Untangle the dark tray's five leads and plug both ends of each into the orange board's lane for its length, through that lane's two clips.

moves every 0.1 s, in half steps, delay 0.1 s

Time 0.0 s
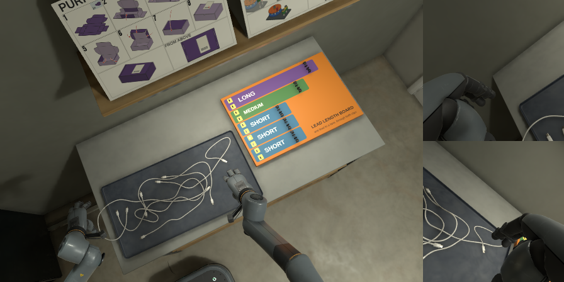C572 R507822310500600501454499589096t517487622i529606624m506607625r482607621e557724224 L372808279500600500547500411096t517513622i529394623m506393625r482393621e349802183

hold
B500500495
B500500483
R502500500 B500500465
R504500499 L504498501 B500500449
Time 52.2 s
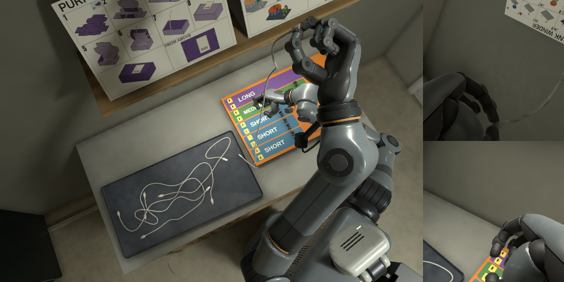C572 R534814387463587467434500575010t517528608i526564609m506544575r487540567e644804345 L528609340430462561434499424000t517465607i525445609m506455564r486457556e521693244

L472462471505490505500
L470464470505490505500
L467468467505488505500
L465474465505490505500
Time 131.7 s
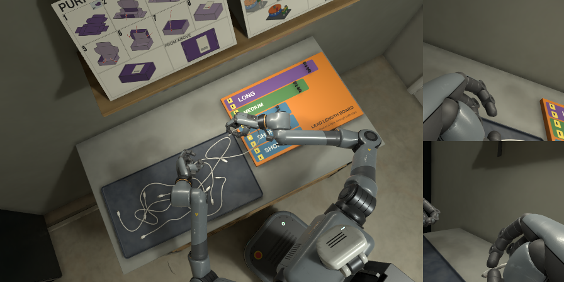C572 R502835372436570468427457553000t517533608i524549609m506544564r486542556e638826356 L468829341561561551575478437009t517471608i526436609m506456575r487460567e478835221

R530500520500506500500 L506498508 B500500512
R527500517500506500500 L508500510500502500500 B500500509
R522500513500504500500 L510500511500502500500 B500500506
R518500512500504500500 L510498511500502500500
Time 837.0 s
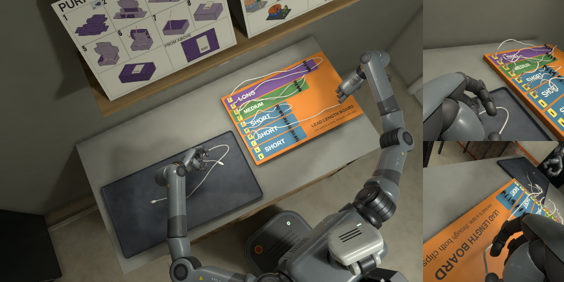C572 R633854420500600500416500446011t518527608i526566609m506544575r487540567e657802349 L478844343576564494507482402011t517473607i526435609m506456575r487460567e465797236

R503486497500560500500
R503486497500560500500
R503486497500560502500e545516449
R503488497500560500500e543512447
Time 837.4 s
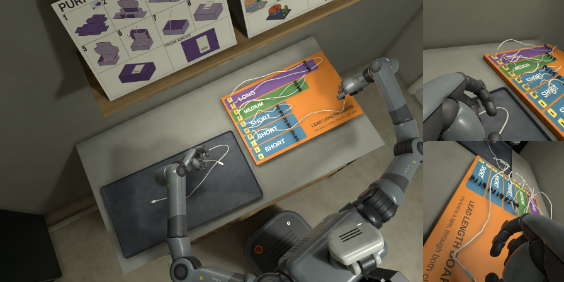C572 R634851419500600500401500486011t518527608i526566609m506544575r487540567e669803339 L478844343576564494507482402011t517473607i526435609m506456575r487460567e465797236

R503490497500560500500
R503490497500560500500
R503492495500560500500
R503496495500560500500
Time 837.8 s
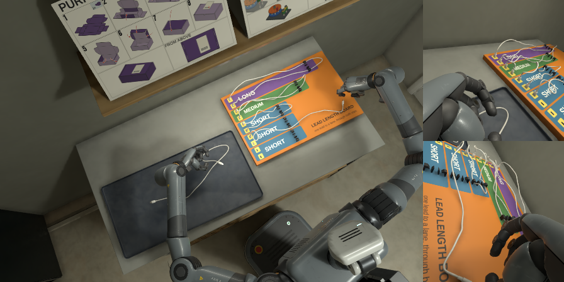C572 R635848419500600500405500532011t518527608i526566609m506544575r487540567e678804328 L478844343576564494507482402011t517473607i526435609m506456575r487460567e465797236

R503498495500562500500
R503498495500562500500
R503498497500560500500
R503500497500560500500
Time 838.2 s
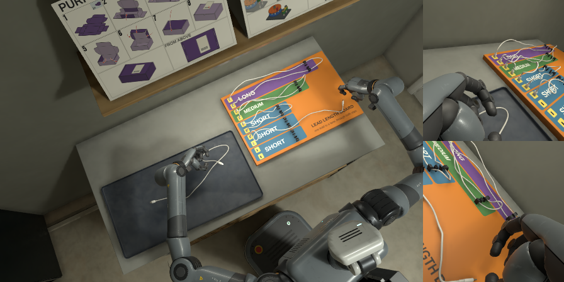C572 R636847418500600500426501567011t518527608i526566609m506544575r487540567e683805318 L478844343576564494507482402011t517473607i526435609m506456575r487460567e465797236

R505502495500560500500
R505502495502562500500
R505502495502562500500
R503504497500560500500t500502499i500498499m500500499r500500499
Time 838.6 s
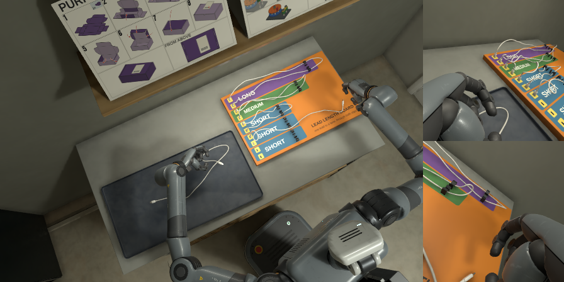C572 R637847417500600500468500595011t518527608i526566609m506544575r487540567e684807313 L478844343576564494507482402011t517473607i526435609m506456575r487460567e465797236

R503506497500560500500t500501500i500499500m500499500r500500499
R505508497500562500500t500502499i500498499m500500499
R505508495500562500500t500504499i500496499m500500497r500500498
R503508497500560500500t500499500i500500501m500500501r500500501e480514524
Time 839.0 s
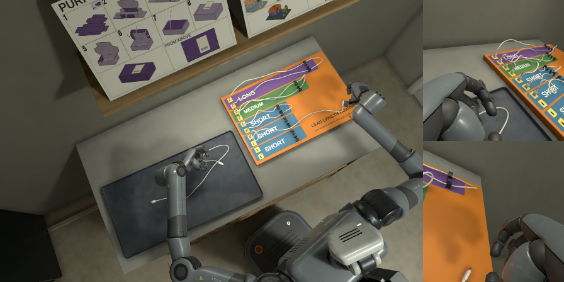C572 R638849416500600500514500599009t518528607i526565608m506543575r487540566e682812314 L478844343576564494508482402011t517473607i526435609m506456575r487460567e465797236

R503510497500560500500t500499501m500500501r500500501e477512529
R505512497500558500500
R505512497498556500500i500501500
R503508497498544500500
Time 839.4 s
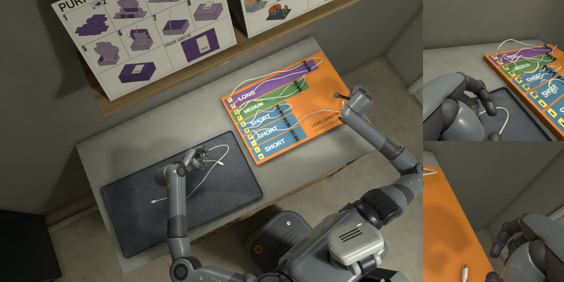C572 R639851415500600500556500583009t518528608i526564609m506544575r487540567e676816320 L478844343576564494508482402011t517473607i526435609m506456575r487460567e465797236

R500506498500532498500
R500502498500516498500
hold
hold
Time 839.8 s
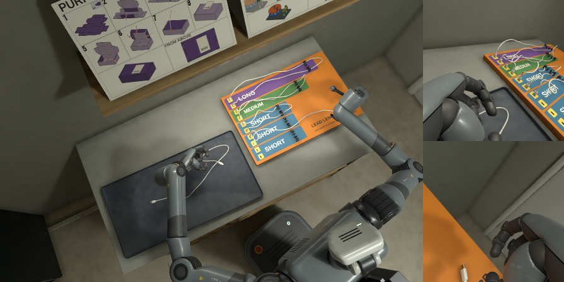C572 R639853414500600499575500566009t518528608i526565609m506544575r487540567e672819324 L478844343576564494508482402011t517473607i526435609m506456575r487460567e465797236

hold
R498500500501486496500t500501500i500499500
R496500501504470493500
R496500501507458489500e534474477
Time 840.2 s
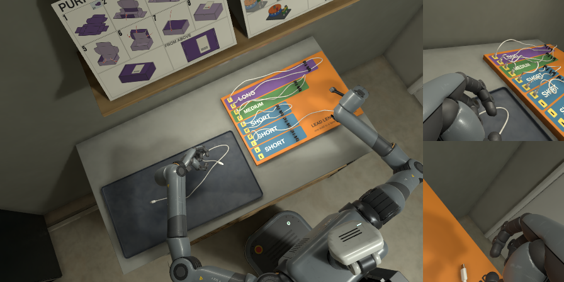C572 R639853414503600500570498572009t518529608i526564609m506544575r487540567e672819323 L478844343576564494508482402011t517473607i526435609m506456575r487460567e465797236

R496500499508448485500
R496498499508444483500
R496498501510444486500
R494500501510444486500
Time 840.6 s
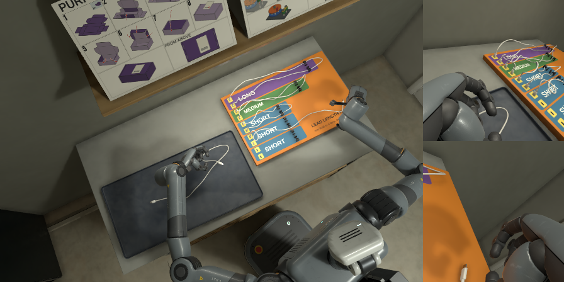C572 R638852415512599508537488592008t518529608i525564609m506544575r487540567e680813318 L478844343576564494507482402011t517473607i526435609m506456575r487460567e465797236

R496502499508444485500
R496504499508446485500e528466470
R496502499510446486500
R496504499510444486500
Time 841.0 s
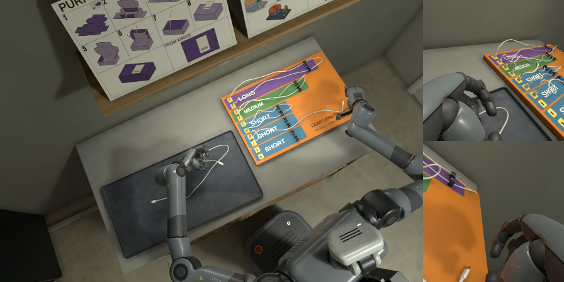C572 R637853415518596521494480598008t518529608i525564609m506544575r487540567e686806311 L478844343576564494507482402011t517473607i526435609m506456575r487460567e465797236

R498508501508444485500
R498512501508444485500
R496512501510444486500e515448497
R496514501510444486500
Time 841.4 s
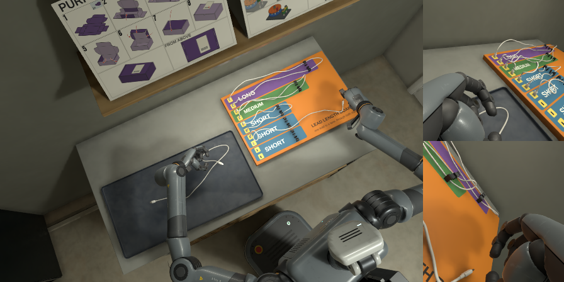C572 R637854416517592534451478584008t518529608i525564609m506544575r487540567e690798307 L478844343576564494508482402011t517473607i526435609m506456575r487460567e465797236

R496516501508446485500
R498514501508448485500
R498514501507450487500
R498512501505458489500
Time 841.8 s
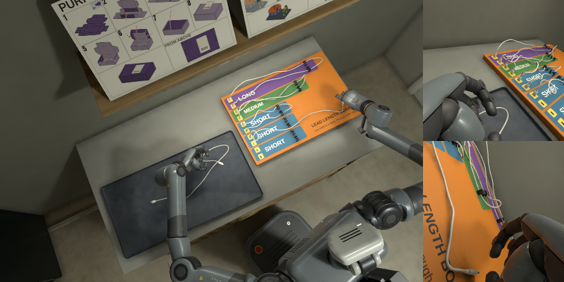C572 R636857417512589545422480560008t518529608i525564609m506544575r487540567e691785311 L478844343576564494508482402011t517473607i526435609m506456575r487460567e465797236

R498508500504472493500
R500504500503486497500
hold
R500498500
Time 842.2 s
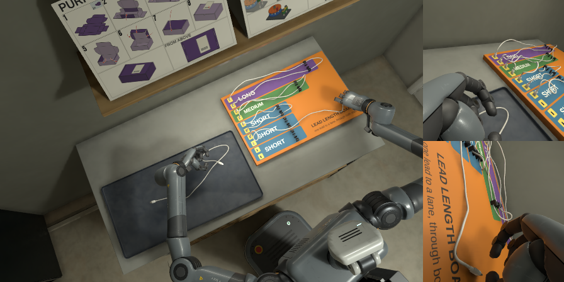C572 R635859417507586550410484540008t518529608i525564609m506544575r487540567e689778316 L478844343576564494508482402011t517473607i526435609m506456575r487460567e465797236

hold
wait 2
R500500502491500502500
R499502504481500502500
R497504505474500504500e462440555
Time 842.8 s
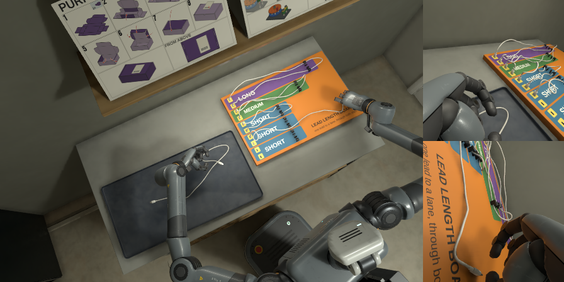C572 R635858417506588548410484540008t518529608i525564609m506544575r487540567e689775317 L478844343576564494508482402011t517473607i526435609m506456575r487460567e465797236

R496506507468500505500e458454554
R496506507466500504500e454466555
R499506506464500504500e450470554
R499506504464500504500
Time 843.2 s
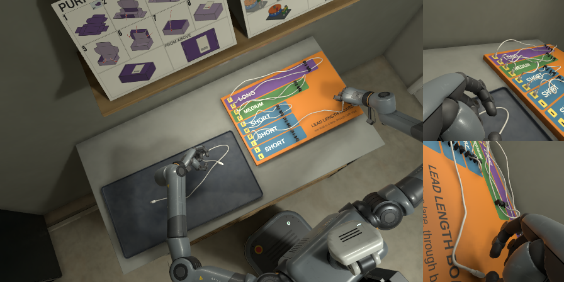C572 R634860418503596528410491543008t518529608i525564609m506544575r487540567e680765329 L478844343576564494508482402011t517473607i526435609m506456575r487460567e465797236

R499504506469500503500
R499504504475502502500e422464553
R499502504484502500500e433474540
R501500504492500500500
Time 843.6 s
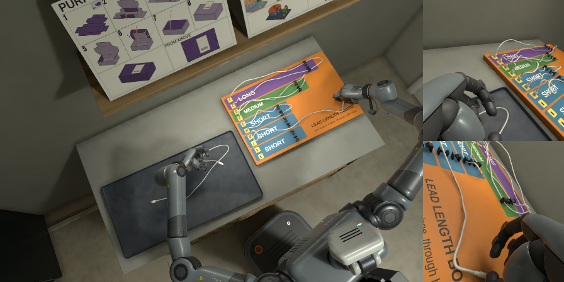C572 R633861418500600504410498544008t518529608i525564609m506544575r487540567e665757341 L478844343576564494508482402011t517473607i526435609m506456575r487460567e465797236

R502500500
hold
hold
R502510500e457486518
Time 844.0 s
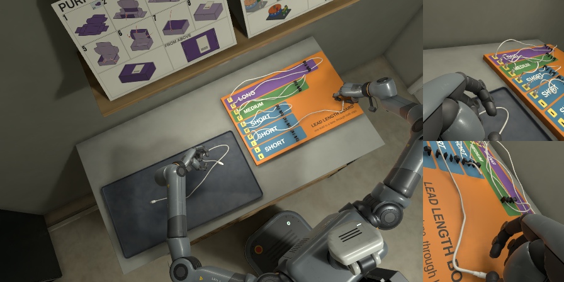C572 R633861419500600501410500544008t518529608i525564609m506544575r487540567e660756344 L478844343576564494508482402011t517473607i526435609m506456575r487460567e465797236

R502512500e447484522
Re475494510
hold
R502498500
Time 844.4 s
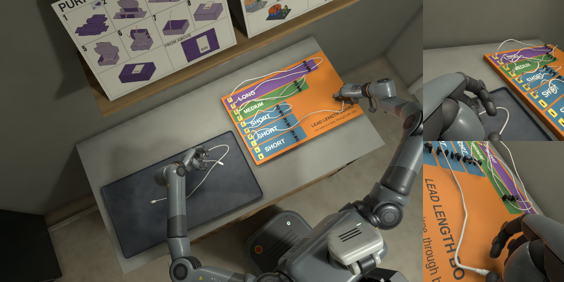C572 R634863419500600501410500544008t518529608i525564609m506544575r487540567e653754347 L478844343576564494508482402011t517473607i526435609m506456575r487460567e465797236

hold
hold
hold
hold
